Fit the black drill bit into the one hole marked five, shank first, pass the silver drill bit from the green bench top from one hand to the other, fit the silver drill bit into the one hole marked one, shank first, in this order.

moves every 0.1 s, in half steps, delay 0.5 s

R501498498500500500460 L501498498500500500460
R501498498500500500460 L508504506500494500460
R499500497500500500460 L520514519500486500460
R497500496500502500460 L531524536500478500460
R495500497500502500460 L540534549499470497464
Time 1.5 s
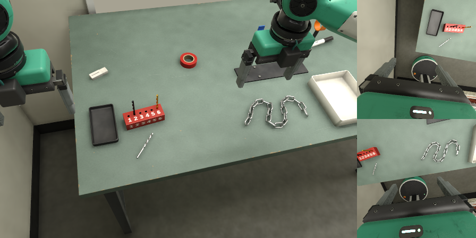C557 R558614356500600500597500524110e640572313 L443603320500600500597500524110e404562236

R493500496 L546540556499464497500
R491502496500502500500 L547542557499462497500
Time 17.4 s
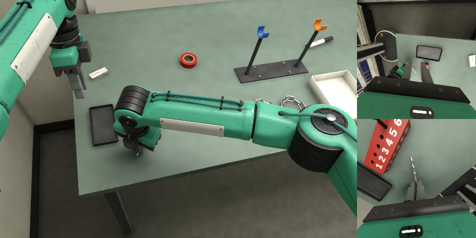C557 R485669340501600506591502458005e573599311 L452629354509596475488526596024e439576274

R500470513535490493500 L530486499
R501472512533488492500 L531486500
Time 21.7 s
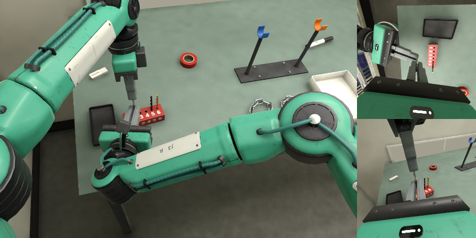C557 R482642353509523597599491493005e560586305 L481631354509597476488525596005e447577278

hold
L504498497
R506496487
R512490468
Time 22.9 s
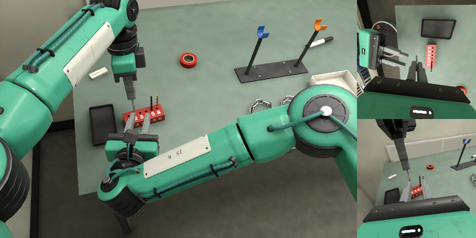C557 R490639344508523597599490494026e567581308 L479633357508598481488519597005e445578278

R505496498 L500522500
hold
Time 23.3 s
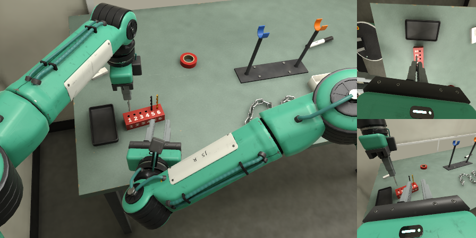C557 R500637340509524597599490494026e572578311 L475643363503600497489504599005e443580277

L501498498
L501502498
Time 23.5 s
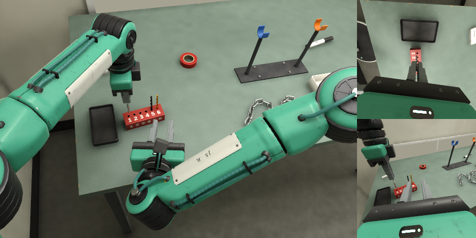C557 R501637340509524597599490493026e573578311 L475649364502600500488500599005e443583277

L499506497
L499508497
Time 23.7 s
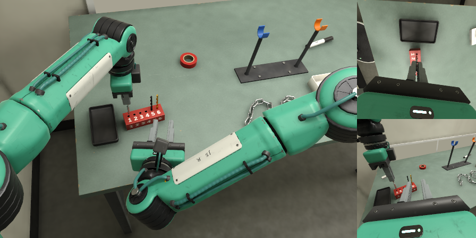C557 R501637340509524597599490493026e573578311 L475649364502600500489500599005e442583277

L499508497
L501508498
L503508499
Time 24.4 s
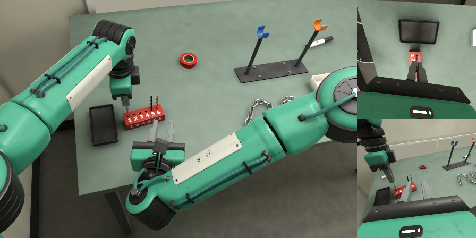C557 R501637340509524597599490493026e573578311 L474652364502600500489500599005e442585277

L501508498
L504508497
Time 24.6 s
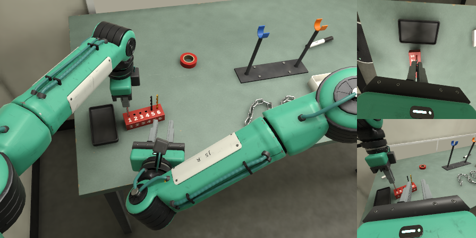C557 R501637340509524597599490493026e573578311 L474653365502600500489500599005e443585277

L504508497
L502508496
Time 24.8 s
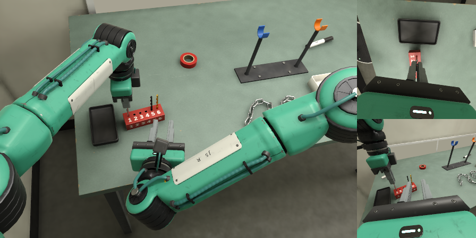C557 R501637340509524597599490493026e573578311 L474654364502600500488500599005e443586277

L502508496
L501508498
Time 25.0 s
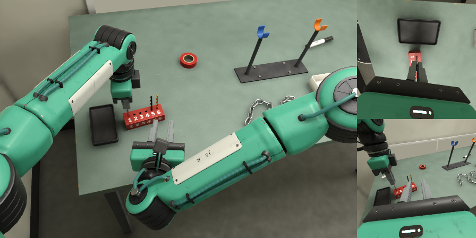C557 R501637340509524597599490493026e573578311 L474655364502600500489500599005e443586277

L501508498
L504508497
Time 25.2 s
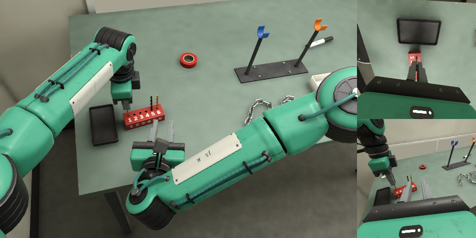C557 R501637340509524597599490493026e573578311 L474656364502600500488500599005e443587277

hold
L504504497
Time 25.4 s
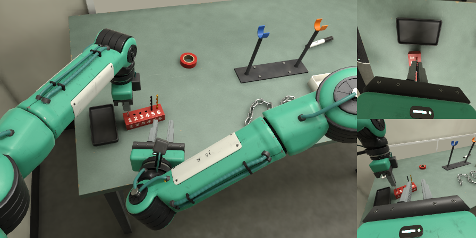C557 R501637340509524597599490493026e573578311 L474657364502600500489500599005e443587277

hold
hold
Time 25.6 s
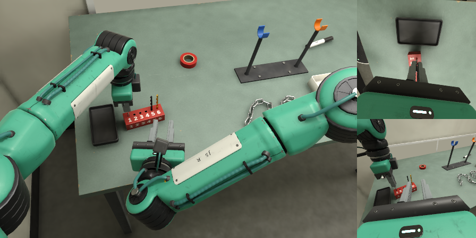C557 R501637340509524597599490493026e573578311 L474658365502600500489500599005e443589277

L501498498
hold
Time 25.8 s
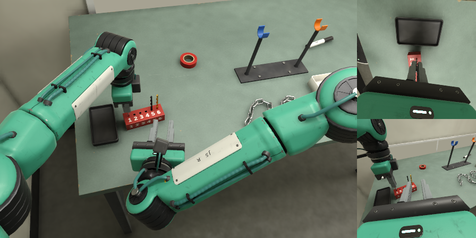C557 R501637340509524597599490493026e573578311 L474659364502600500488500599005e443589277

hold
hold
hold
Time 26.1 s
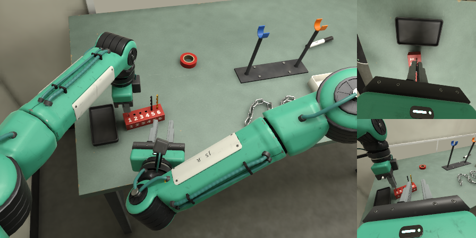C557 R501637340509524597599490493026e573578311 L474659365502600500488500599005e443589277

hold
hold
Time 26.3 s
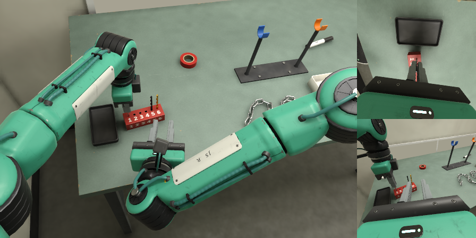C557 R501637340509524597599490493026e573578311 L474659365502600500489501599005e443589277

hold
L502498496500500500535
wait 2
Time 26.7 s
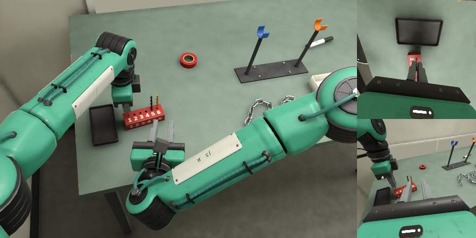C557 R501637340509524597599490493026e573578311 L474659365502600500489500599005e443589277

hold
L503492499
L503478499
L504458497
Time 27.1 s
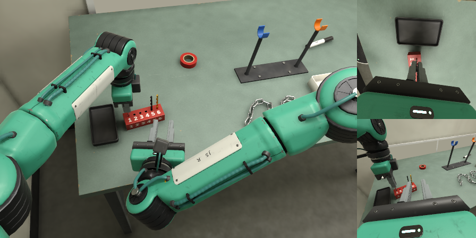C557 R501637340509524597599490493026e573578311 L474659364502600500489500599020e443589277

L504434497
L503420499
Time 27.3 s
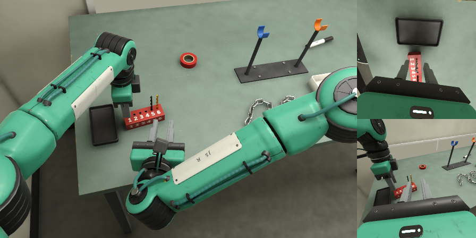C557 R501637340509524597599490493026e573578311 L474659364503600500489500599040e443589277

L502424496
L502438496e508468502
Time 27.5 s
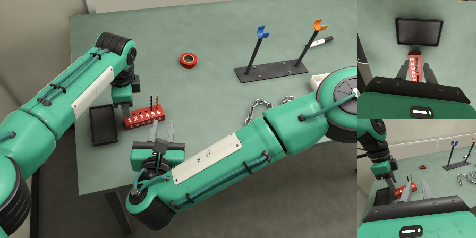C557 R501637340509524597599490493026e573578311 L474658365502600500489500599040e443588277

L501454498
L503468499
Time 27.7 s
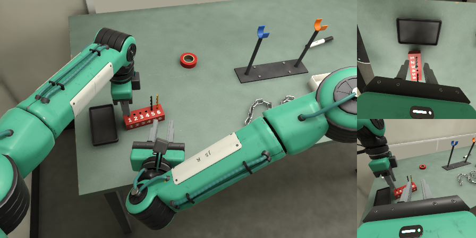C557 R501637340509524597599490493026e573578311 L474653364502600500489500599040e442585277

hold
hold
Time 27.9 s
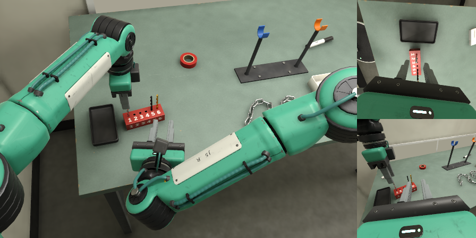C557 R501637340509524597599490493026e573578311 L474644365502600500489500599040e442581276

L502498496
hold
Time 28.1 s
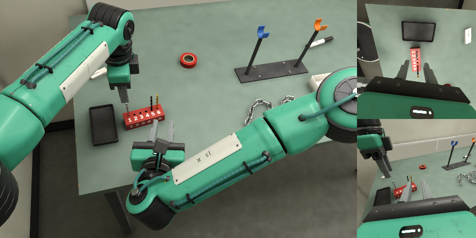C557 R501637340509524597599490493026e573578311 L474638364502600500489500599040e442578276

hold
hold
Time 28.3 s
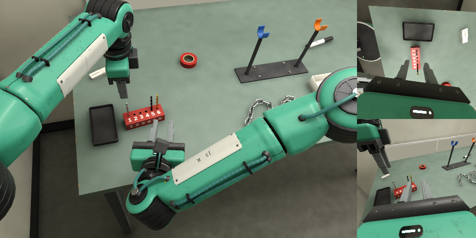C557 R501637340509524597599490493026e573578311 L474636364502600500488500599040e442577276

hold
hold
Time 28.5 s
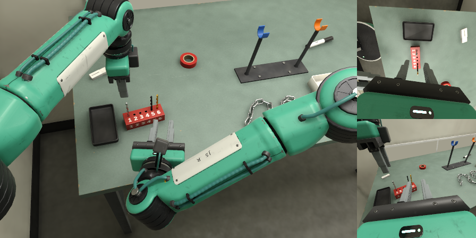C557 R501637340509524597599490493026e573578311 L474636365502600500489500599040e442577276

hold
hold
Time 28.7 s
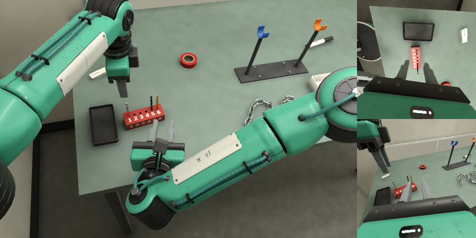C557 R501637340509524597599490493026e573578311 L474636364502600500489500599040e442577276

hold
hold
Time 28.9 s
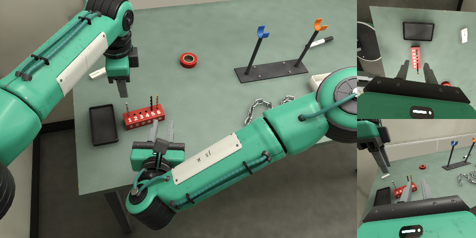C557 R501637340509524597599490493026e573578311 L474636364502600500489500599040e442577276

hold
hold
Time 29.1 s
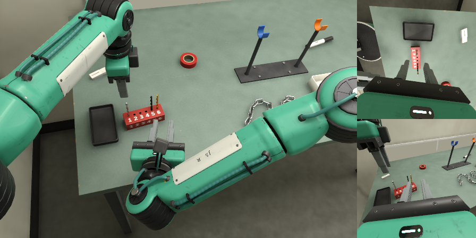C557 R501637340509524597599490493026e573578311 L474636364502600500489500599040e442577276

done
